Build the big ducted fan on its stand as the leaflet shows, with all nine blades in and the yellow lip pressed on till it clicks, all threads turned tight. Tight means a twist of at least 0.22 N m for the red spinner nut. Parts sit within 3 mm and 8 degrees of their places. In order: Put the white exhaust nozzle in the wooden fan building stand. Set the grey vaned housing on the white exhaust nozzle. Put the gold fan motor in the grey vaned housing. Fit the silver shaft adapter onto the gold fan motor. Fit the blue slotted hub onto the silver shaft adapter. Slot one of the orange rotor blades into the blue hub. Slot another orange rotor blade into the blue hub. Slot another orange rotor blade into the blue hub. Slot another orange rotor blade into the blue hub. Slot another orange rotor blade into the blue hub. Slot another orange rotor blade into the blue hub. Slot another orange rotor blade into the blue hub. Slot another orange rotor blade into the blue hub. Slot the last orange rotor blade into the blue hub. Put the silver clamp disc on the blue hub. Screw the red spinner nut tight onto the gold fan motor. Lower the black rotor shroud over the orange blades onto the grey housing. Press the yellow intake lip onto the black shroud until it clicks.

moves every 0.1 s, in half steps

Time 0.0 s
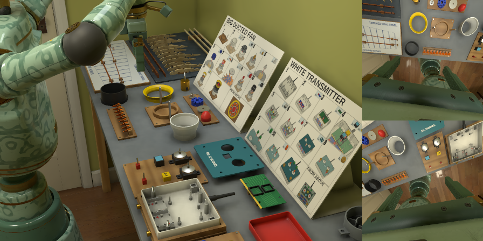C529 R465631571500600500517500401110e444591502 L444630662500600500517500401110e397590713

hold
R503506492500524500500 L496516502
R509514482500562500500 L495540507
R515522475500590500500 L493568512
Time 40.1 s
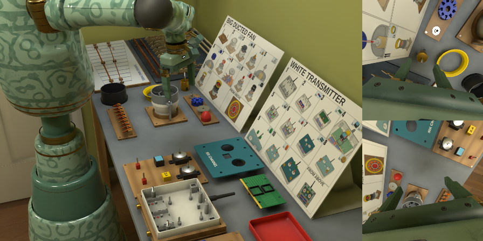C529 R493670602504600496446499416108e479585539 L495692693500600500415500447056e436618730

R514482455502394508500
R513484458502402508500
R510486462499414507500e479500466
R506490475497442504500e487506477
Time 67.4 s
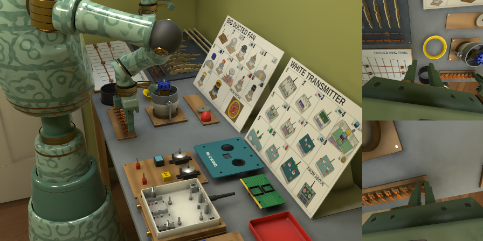C529 R450705608500600499530499405011e485609560 L465667694500600500506500400029e423597751

hold
hold
hold
hold
R500490500499500498497
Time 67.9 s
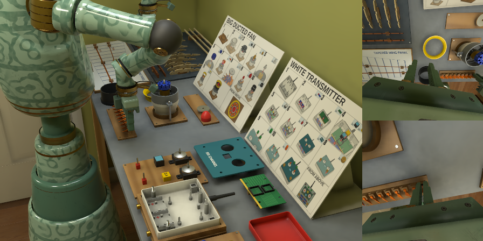C529 R450705608499600499530500405006e485609559 L464667694500600500506500400029e423597751

R500478500
R502466504500500500500
R504462509500500500507
R515456522500498500500
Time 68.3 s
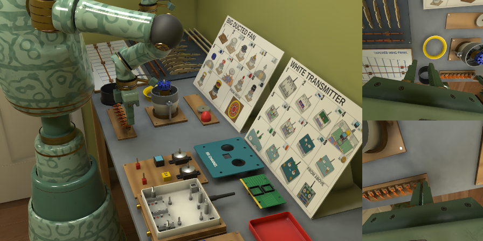C529 R450699609500600499530499405005e486605559 L465667694500600500506500400029e423597751

R526448536500496500500
R538440551500494500500
R545434560500492500500
R550430567501492502500
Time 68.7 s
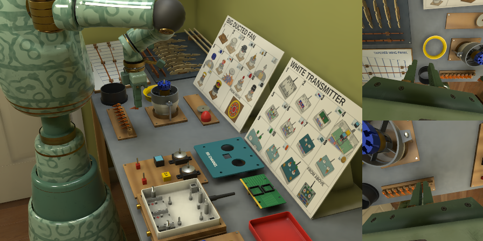C529 R458687618500600499534499406005e487594564 L465667694500600500506500400029e423597751

R551432569501492502500
R549442565500492500500
R544456559500492500500
R542476555500494500500
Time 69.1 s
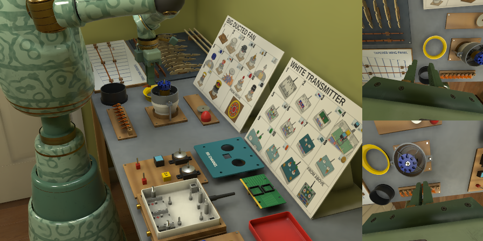C529 R468675632499600499540499408005e487585572 L465667694500600500506500400029e423597751

R541494551500494500500
R530510539502494499500
R518518523
R506516508
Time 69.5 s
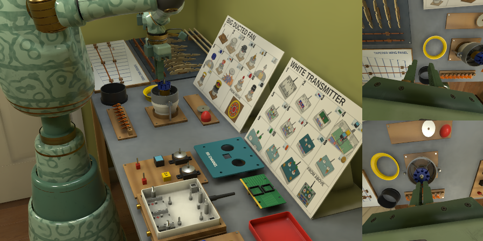C529 R474676641499600499543500410005e487587578 L465667694500600500506500400029e423597751

hold
hold
R500500500
hold
hold
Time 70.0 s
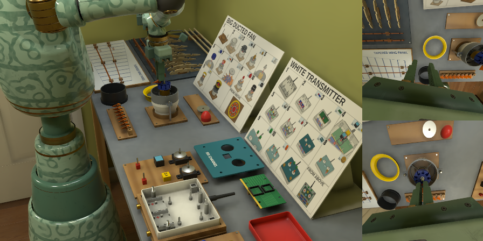C529 R475677641499600499543500410005e487587578 L465667694500600500506500400029e423597751

hold
R499500498
R498504496
R497506495
R499500498
hold
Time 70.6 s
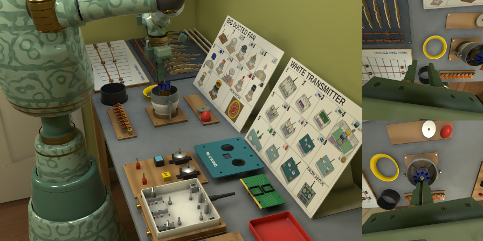C529 R475677641499600499543500410005e487587578 L464667694500600500506500400029e423597751

R500498500
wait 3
R499498498
hold
R497498499
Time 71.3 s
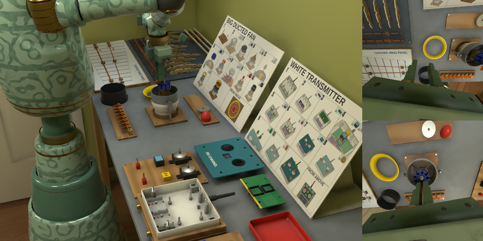C529 R475677641499600499543500410005e487587578 L465667694500600500506500400029e423597751

hold
hold
R500498500
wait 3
R499502498
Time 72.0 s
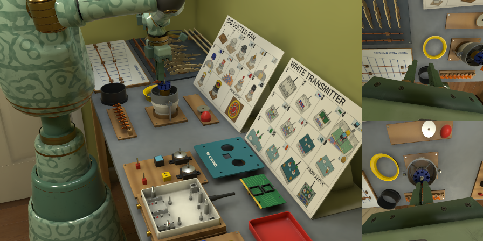C529 R474677641499600499543500410005e487587578 L465667694500600500506500400029e423597751

R498506496500498500500
R498508496
R497506499
R498506501
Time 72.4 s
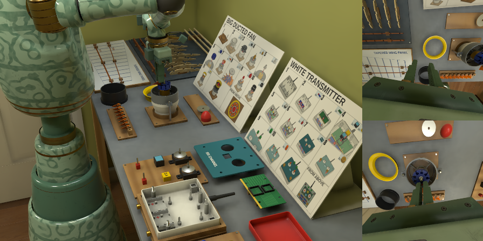C529 R474678640499600499544500410005e488588578 L465667694500600500506500400029e423597751

R500508500
R500500500
hold
hold
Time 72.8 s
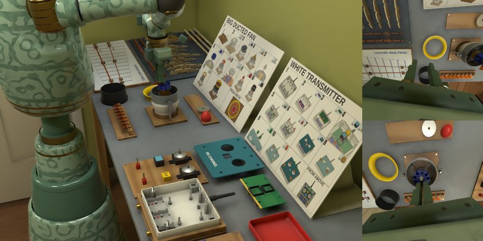C529 R474678640499600499544500410005e488588578 L465667694500600500506500400029e423597751

hold
hold
hold
hold
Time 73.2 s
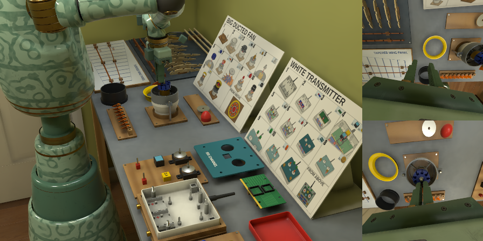C529 R474678640499600499544500410005e488588578 L465667694500600500506500400029e423597751

R499496498
R499492498
hold
hold
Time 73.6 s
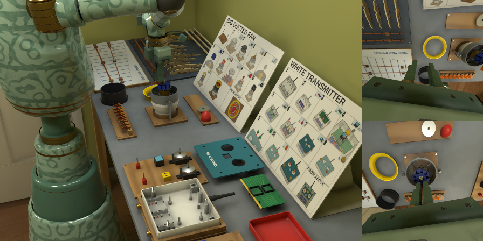C529 R474677640499600499544500410005e488587578 L465667694500600500506500400029e423597751

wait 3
R498500501
R499502503
R499504503
R500506500
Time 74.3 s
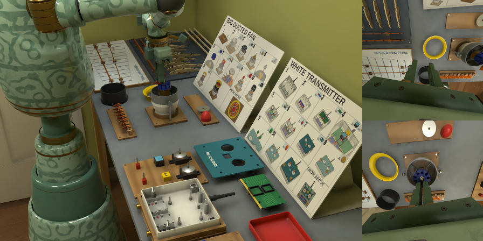C529 R474678641499600499544500410005e488588578 L465667694500600500506500400029e423597751

R500506500
R500506500
R497508499
R497508499
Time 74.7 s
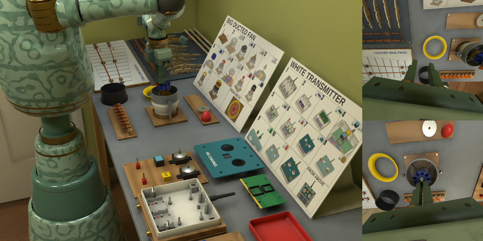C529 R474679641499600499544500410005e488589579 L465667694500600500506500400029e423597751

R498506501499516498500
R499502503499544498500
R499500507499564498500
R499498507500570500500
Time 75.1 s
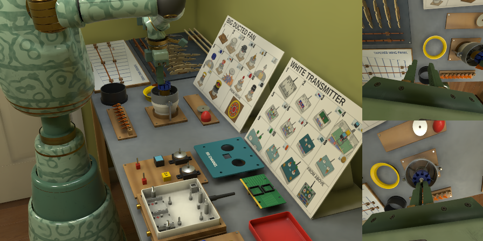C529 R474680641500600499517499401005e488591579 L464667694500600500506500400029e423597751

R499500507500570500500
R499500507499570498500
R498500505501554497500
R499498503502526499500
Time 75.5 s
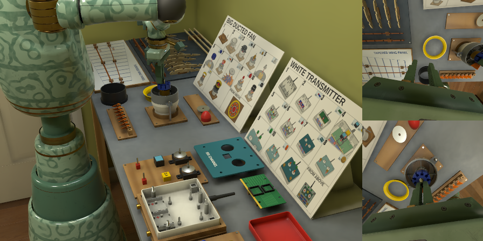C529 R474680643500600499470499405005e488594579 L465667694500600500506500400029e423597751

R500498500
hold
hold
R500500500500500500510
